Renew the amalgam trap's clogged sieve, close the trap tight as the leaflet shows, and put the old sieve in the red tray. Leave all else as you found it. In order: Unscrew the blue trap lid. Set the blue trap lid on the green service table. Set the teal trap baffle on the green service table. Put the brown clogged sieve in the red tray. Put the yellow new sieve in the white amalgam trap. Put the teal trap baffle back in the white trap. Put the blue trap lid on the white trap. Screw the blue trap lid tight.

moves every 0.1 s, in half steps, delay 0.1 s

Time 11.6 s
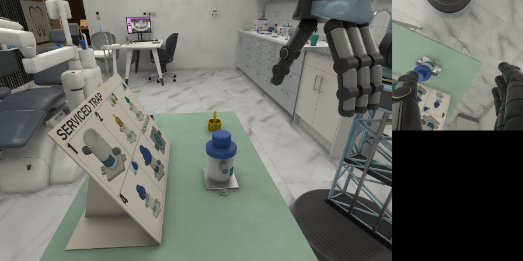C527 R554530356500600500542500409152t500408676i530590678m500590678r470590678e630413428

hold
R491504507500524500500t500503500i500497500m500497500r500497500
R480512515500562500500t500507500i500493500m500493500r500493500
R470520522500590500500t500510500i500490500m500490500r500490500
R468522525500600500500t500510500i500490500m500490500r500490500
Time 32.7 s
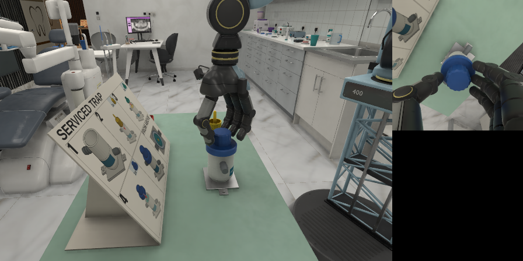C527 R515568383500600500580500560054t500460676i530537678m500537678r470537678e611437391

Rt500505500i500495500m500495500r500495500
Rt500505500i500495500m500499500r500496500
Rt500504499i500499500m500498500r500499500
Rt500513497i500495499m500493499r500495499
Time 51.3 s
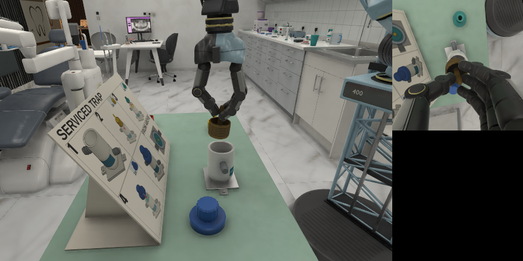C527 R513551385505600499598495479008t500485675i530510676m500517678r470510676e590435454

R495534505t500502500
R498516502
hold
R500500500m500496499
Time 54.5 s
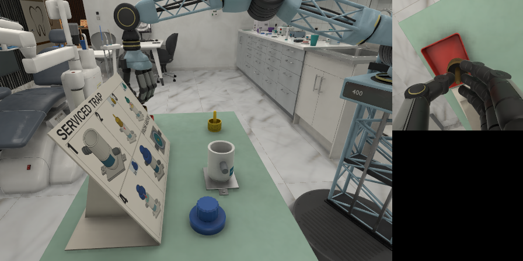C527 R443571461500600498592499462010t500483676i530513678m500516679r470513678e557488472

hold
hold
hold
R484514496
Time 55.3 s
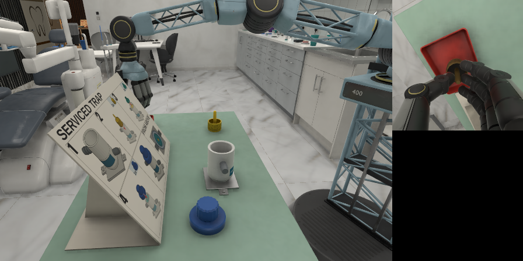C527 R439581460500600498592499462010t500483676i530513678m500516679r470513678e554498469

R500528500
R500516500
hold
hold
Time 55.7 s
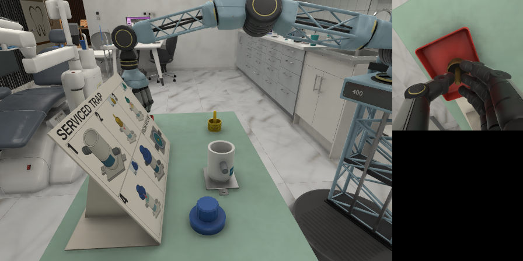C527 R439586460500600498592500462010t500483676i530513678m500516679r470513678e553501469

hold
Rm500499500
R500500498500502500500t500499500m500500501
Ri500501500m500501500r500501500
hold
Rt500499500i500502500m500501499r500502500
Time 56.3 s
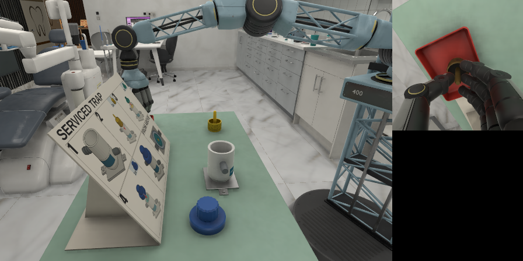C527 R439586460500600498592500461012t500482677i530514678m500517679r470514678e553501469

R500496500t500498500i500502500m500502500r500502500
R502472500t500495500i500506500m500505500r500506500
R504446501500498500500t500492500i500509500m500508500r500509500
R524444502t500492499i500509500r500509500e520442525
R546460501e534416546
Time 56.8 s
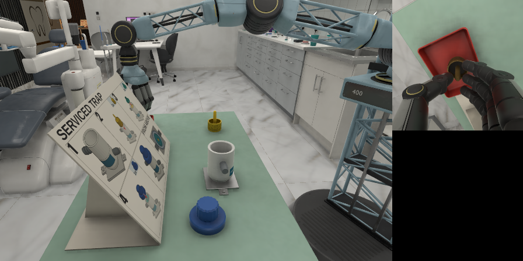C527 R439581460500600498592500462020t500478677i530519678m500521679r470519678e554498469

R564470504500500498500
R577476502t500499500
R585484501498502498500
R594490504499502496500
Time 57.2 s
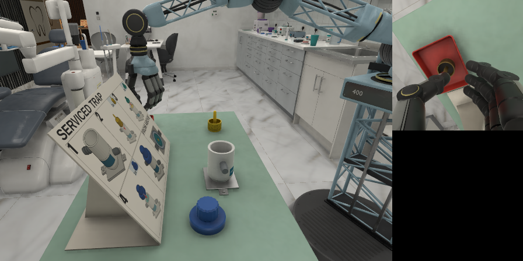C527 R451574460500600499592500462029t500473676i530524678m500525679r470524678e562479478

R602492505499502496500
R605496502
R607496504499502496500
R607498504
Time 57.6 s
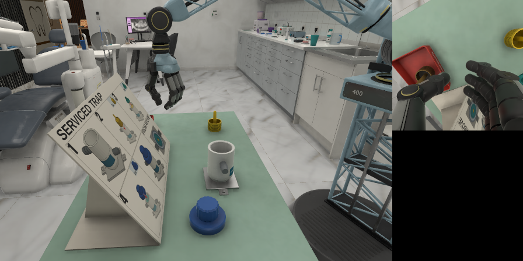C527 R474573461501600499592499460029t500473676i530525678m500525679r470525678e578457487

R605498504
R605498504499500496500
R605498504499502496500
R605500504499502496500
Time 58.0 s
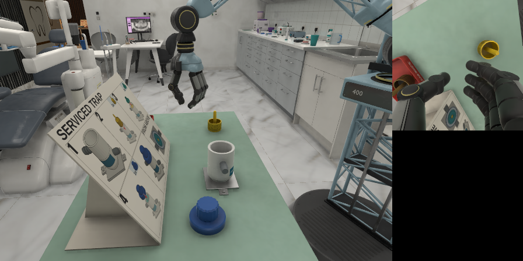C527 R493573462502600498591498460029t500473676i530525678m500525679r470525678e588446489

R605498504499502496500
R592498504e551462510
R572500505
R542500502
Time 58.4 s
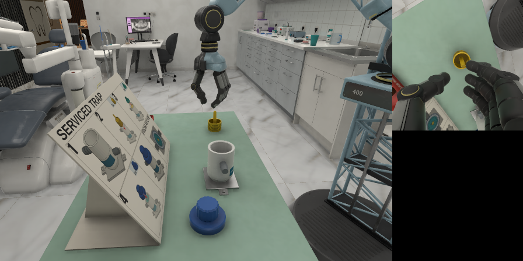C527 R514573463503600498591496458029t500473676i530525678m500525679r470525678e600435490

R516500498
hold
hold
R487518504500500498500
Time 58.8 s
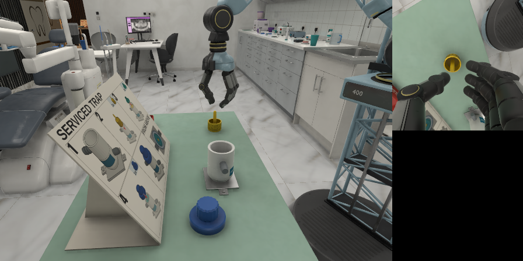C527 R519573463504600498591496458029t500473676i530525678m500525679r470525678e604433491

R479538505
R481556505
R494556501
R500546500
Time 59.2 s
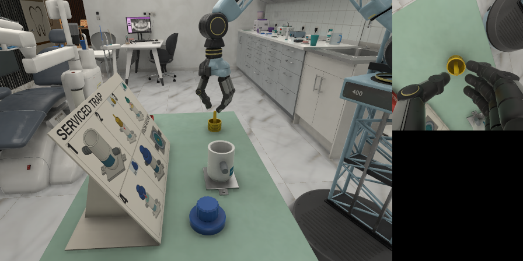C527 R516580464505600498591494459029t500473676i530525678m500525679r470525678e598438492

R500532500
R500516500
hold
hold
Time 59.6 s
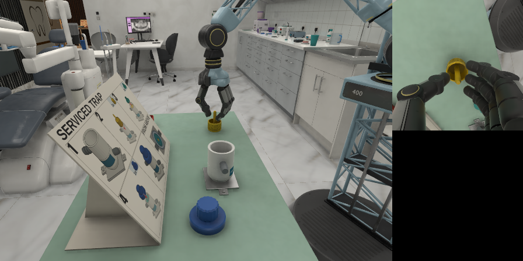C527 R516587464505600498591495458029t500473676i530525678m500525679r470525678e595441493

hold
Rt500504500i500496500m500495500r500496500
R500498498500498500500t500507500i500493500m500494500r500493500
Rt500510500i500495500m500494499r500495500
R500500500t500505500i500495500m500494499r500495500
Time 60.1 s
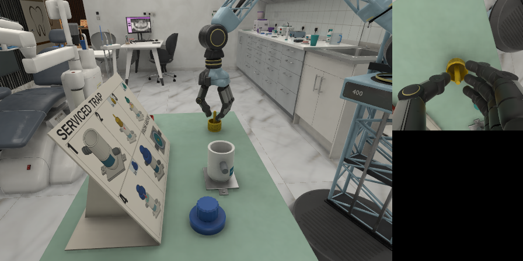C527 R516587464505600498591495459021t500477676i530520678m500521679r470520678e595441492

Rt500505500i500495500m500494500r500495500
Rt500502499i500498499m500498499r500498499
Rt500505498i500497499m500497499r500497499
Rt500501500i500499500m500499500r500499500
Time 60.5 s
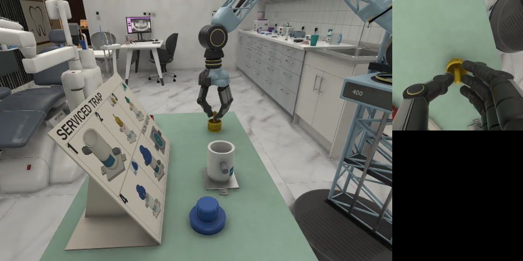C527 R516587464505600498591495459011t500482676i530516678m500516678r470516678e595441493

Rt500503499i500498500m500497500r500498500
R500496500t500506498i500497499m500495499r500497499
R500482498t500509497i500496499m500494498r500496499
R501464496500502500500t500508497
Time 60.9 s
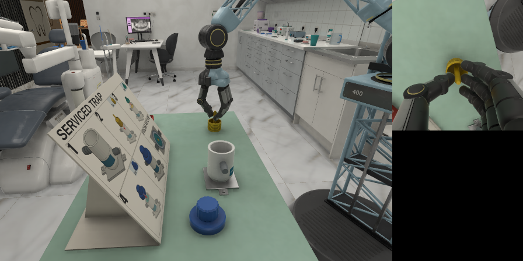C527 R516586464505600498591495459009t500484675i530514677m500516678r470514677e595441492

R499440480r500497499
R499424464t500505498m500492498
R498426457t500504499m500493498r500499500
R499442464t500503499
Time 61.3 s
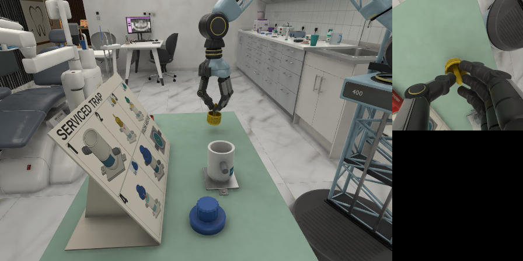C527 R516574459505600498591495458008t500485675i530511677m500517679r470511676e601434488

R499468480m500494498r500501501
Rt500503499i500501500
Rt500502499m500495498
R500500500t500501500i500501501r500501500
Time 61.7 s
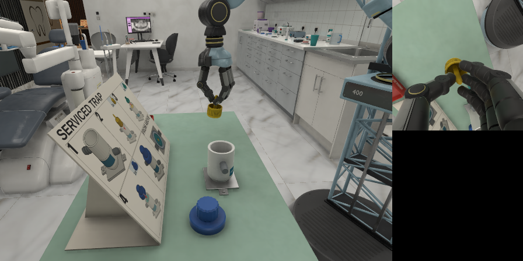C527 R516568455505600498591495458008t500485675i530511677m500517679r470511677e602432487

R500494498i500501501
R500470498500498500500t500501500r500501500
R501442496500496500500m500496499
R500416484500494500500
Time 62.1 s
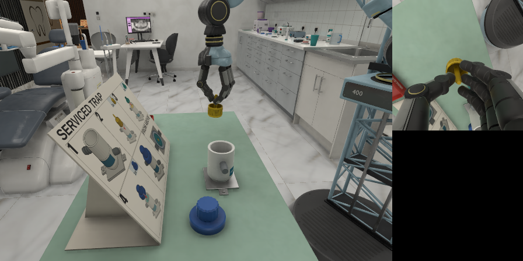C527 R516564455505600498591495459009t500484676i530513678m500516678r470512677e605430486

R499406469500494500500t500501500i500501500r500501501
R497408453500494500500
R499418437500494498500m500497499
R498434421500494498500r500501500
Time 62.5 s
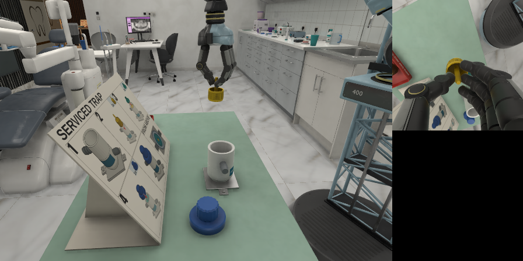C527 R516548449504600498593495463009t500483676i530513678m500516678r470513678e610425482

R498450407500494500500t500501499
R497468398500494500500m500498499
R498480394500494500500
R496492392498492500500m500497499
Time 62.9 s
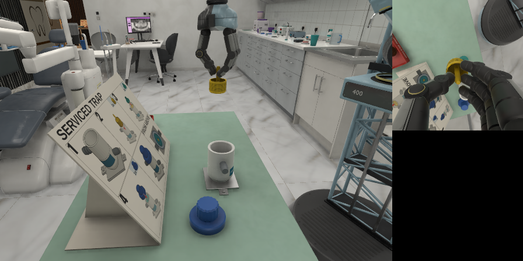C527 R516536428505600499594495467010t500483676i530514678m500516678r470514678e609424472

R498498392498492500500t500503499i500499500r500499500
R500508395500494500500t500504499m500496499
R498514394500494500500t500505499
R499528397500494500500t500504499
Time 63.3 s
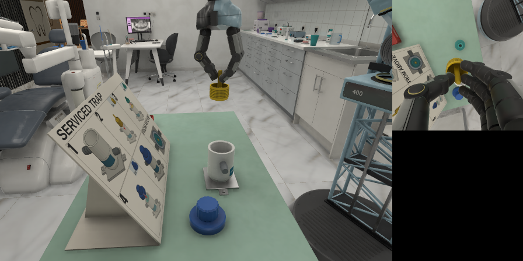C527 R515536409505600499596495471009t500483676i530513678m500516678r470513678e604426466

R499538403498494500500t500503499e451532464
R500560417498494500500t500501500e450536470
R498572433498494502500m500496499e452538472
R500572460500494502500i500501500
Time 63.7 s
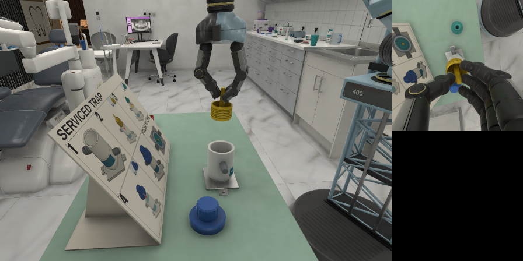C527 R515546388506600499597494476009t500484676i530513678m500516679r470513678e591434457

R501560480t500501500m500497499
R501534496r500501500
R500512500498498500500t500501499
hold
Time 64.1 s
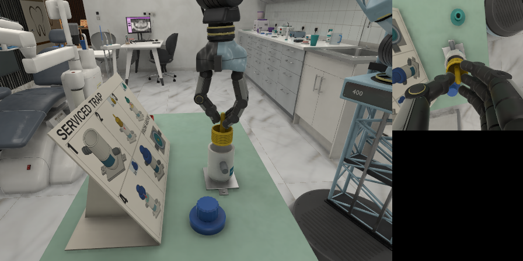C527 R515557384505600499597495478009t500483676i530514678m500516679r470513678e587438455

hold
R500514502500500502500t500501500m500498499
R500526502m500497499
R500532502t500502499r500499500
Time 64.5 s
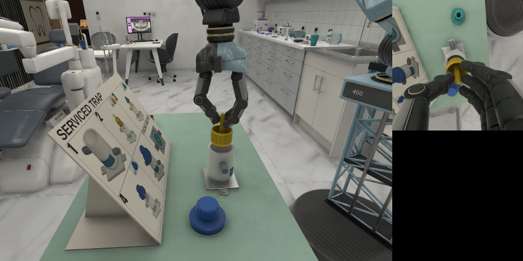C527 R515557384505600499598495479009t500483676i530514678m500516679r470514678e587438455

R498528500
R500532500t500502499
R500538500
R500540500
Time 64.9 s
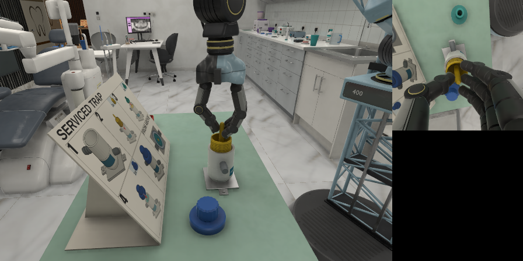C527 R515565384505600499598495479009t500483676i530514678m500516678r470513678e584441455

R500538500
R502532500
R502522500
R500510500
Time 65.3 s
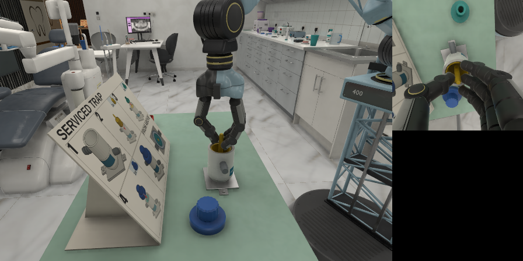C527 R515572384505600499598495479009t500483676i530514678m500516678r470513678e582444454

hold
R500502500
hold
Rm500498499
Rt500501500m500499500
R500502500500498500500t500499500m500501500
Ri500501500r500501500
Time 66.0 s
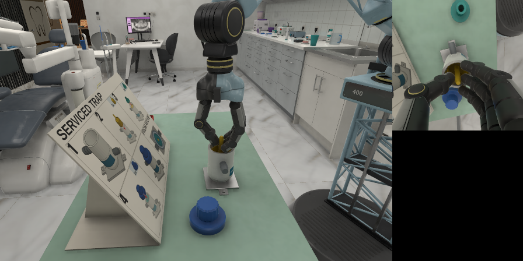C527 R514573384505600499598495479009t500483676i530514678m500516678r470513678e581444454

Rt500498500i500502500m500501500r500502500
Rm500501500
R500494500t500497500i500504500m500503500r500504500
R500470500500502500500t500493500i500507500m500506500r500508500
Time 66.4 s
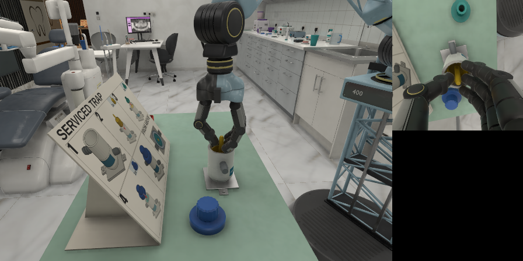C527 R515573384505600499598495480013t500481676i530515678m500517679r470515678e581444454

R501446504t500490500i500510500m500509500r500511500
R509446534t500490500i500511500m500509499r500511500
R516466569
R522496596m500504500
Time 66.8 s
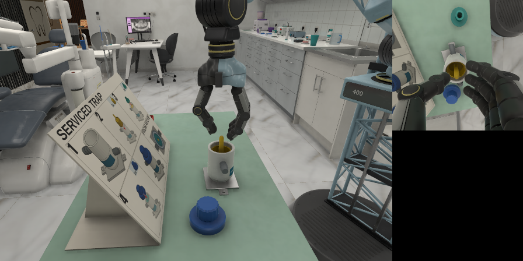C527 R516565388505600499598495479031t500472676i530526678m500526678r470526678e586440456

R523520601500500500500r500502500
R524538597
R522548592
R520562582502500500500
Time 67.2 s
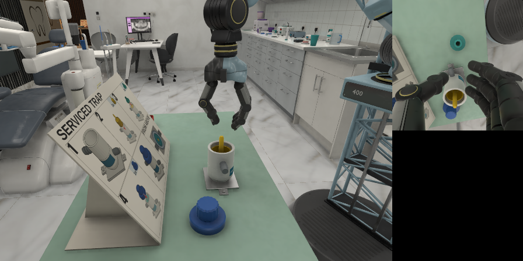C527 R520569408504600499598496479036t500470676i530529678m500529678r470528678e592435466

R518574566
R512574540
R507560521500500502500
R501534506
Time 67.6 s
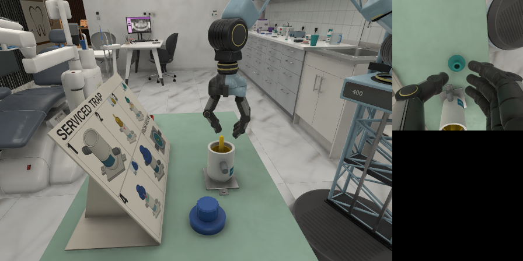C527 R523583420504600499598496479036t500470676i530529678m500529678r470528678e591437472

hold
hold
hold
R502518500
R502538498
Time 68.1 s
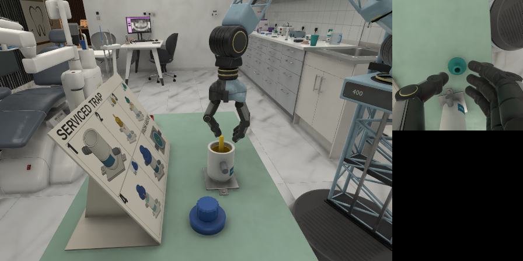C527 R523587420503600499598497479036t500470676i530529678m500529678r470528678e588439472

R502548498
R500542500
R502532500
R500522500
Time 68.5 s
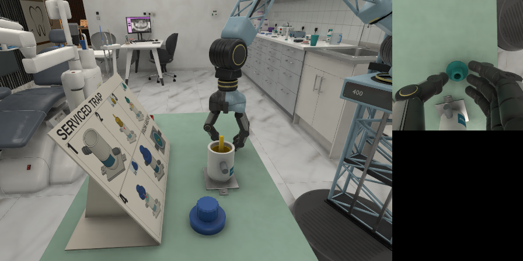C527 R523595420503600499598496479036t500470676i530529678m500529678r470528678e585443471

R500510500
hold
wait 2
Rt500504500i500497500m500496500r500497500
Rt500505500i500496500m500495500r500495500
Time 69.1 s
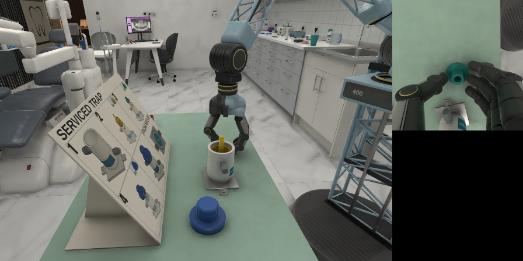C527 R523597420503600499598497479036t500470676i530529678m500529678r470528678e583444471

R500500500500498500500t500505500m500494500
Rt500505500i500496500m500494500r500495500
Rt500504500i500496500r500495500
Ri500496500
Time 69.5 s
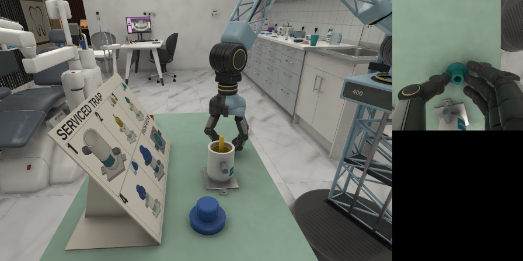C527 R523597420503600499598497480024t500475676i530524678m500522678r470523678e583445471

Ri500501500m500498499r500501500
Rt500505498i500500499m500496498r500500499
Rt500508497i500499499m500495498r500498499
R500496500t500508497m500494498
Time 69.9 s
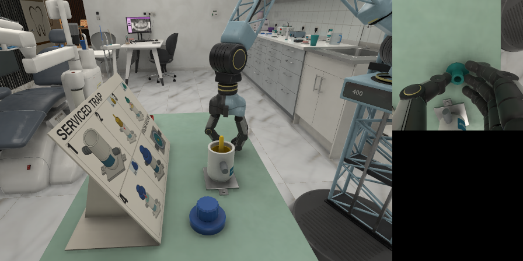C527 R523597420503600499598497480022t500477676i530522677m500522678r470521677e583445471

R500480500500502500500i500498499m500493498
R500458500i500498500r500498500
R501428496500502500500m500492498
R499406494t500506498
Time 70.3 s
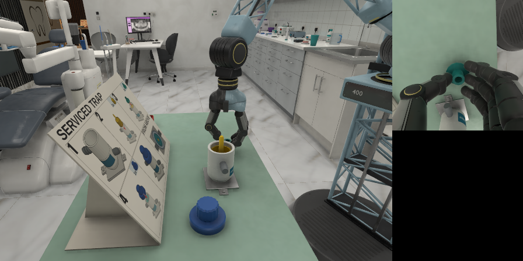C527 R523592420503600499598497479021t500478675i530520677m500523678r470518677e585442471

R496394487i500499500
R493392479
R490396462
R486406445e519480483
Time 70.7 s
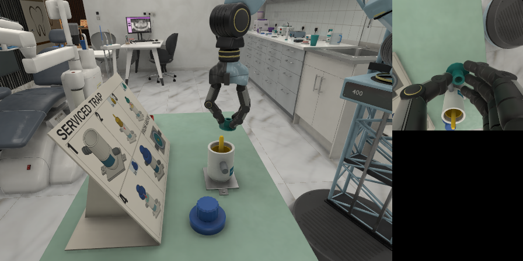C527 R523570417503600499598497479021t500478675i530520677m500523679r470518677e595433471

R481432424
R478460406
R474486393
R474500393
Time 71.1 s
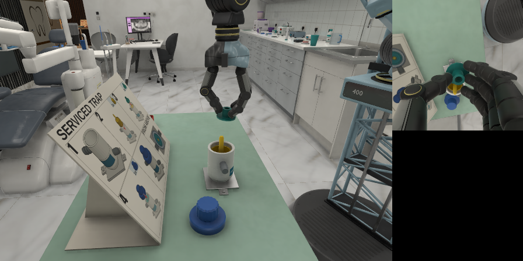C527 R519558401503600499598496479021t500478675i530519677m500523679r470518677e596431466

R479512414
R485518437500500500500
R493514467m500490497
hold
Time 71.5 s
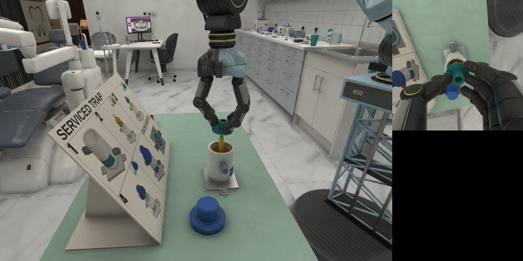C527 R515560384504600500598496479021t500478675i530519677m500523679r470518677e588437456

R500500500
hold
R500502500
R500512500
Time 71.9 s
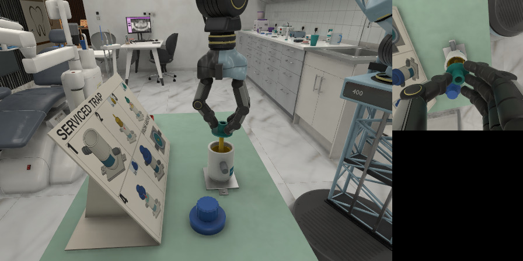C527 R515560384504600499598496479021t500478675i530519677m500523679r470518677e587438455

R498522502
R498530500
R500530500
R502530500
